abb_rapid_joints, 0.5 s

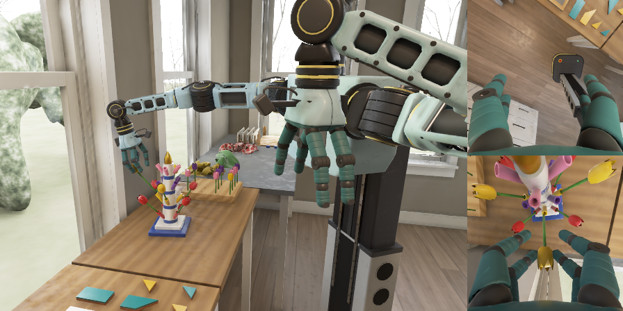R joints 91 40 -111 32 -72 94 107, 535 -458 252, -26 3 -97, 43 90 -8, 40, tips 19 -28 131, 19 28 131, -19 19 132, -19 -19 131. L joints 107 92 -74 133 -66 114 -44, 297 332 449, 0 0 -100, 0 -100 0, 112, tips 19 66 131, 19 -66 131, -19 -66 131, -19 66 131. Torso joints 814. Base. Camera 537 721 604, -29 -92 -26, -96 30 1
T_ROB_R: MoveAbsJ [90.5,39.8,-111.3,32.4,-72.3,94.3,107.0], vmax, fine, tool0;
T_ROB_R: g_MoveTo 40.3;
T_ROB_R: Set_thumb [18.6,-28.3,131.2];
T_ROB_R: Set_index [18.6,28.2,130.8];
T_ROB_R: Set_middle [-18.6,18.5,131.6];
T_ROB_R: Set_ring [-18.6,-18.6,131.3];
T_ROB_L: MoveAbsJ [107.2,91.5,-73.9,132.8,-66.3,114.2,-43.6], vmax, fine, tool0;
T_ROB_L: g_MoveTo 111.7;
T_ROB_L: Set_thumb [18.6,66.1,131.0];
T_ROB_L: Set_index [18.6,-66.1,131.0];
T_ROB_L: Set_middle [-18.6,-66.1,131.0];
T_ROB_L: Set_ring [-18.6,66.1,131.0];
Set_torso [813.9];
Set_base [0.0,0.0,0.0];

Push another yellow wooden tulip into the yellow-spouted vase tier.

T_ROB_R: MoveAbsJ [90.7,42.5,-111.0,36.3,-71.9,92.9,108.9], vmax, fine, tool0;
T_ROB_R: g_MoveTo 40.7;
T_ROB_R: Set_thumb [18.2,-28.0,130.6];
T_ROB_R: Set_index [18.6,28.5,130.9];
T_ROB_R: Set_middle [-18.6,4.0,126.7];
T_ROB_R: Set_ring [-18.6,-4.8,126.6];
T_ROB_L: MoveAbsJ [107.2,91.5,-73.8,132.9,-66.2,114.2,-43.6], vmax, fine, tool0;
Set_base [-0.1,0.0,0.0];
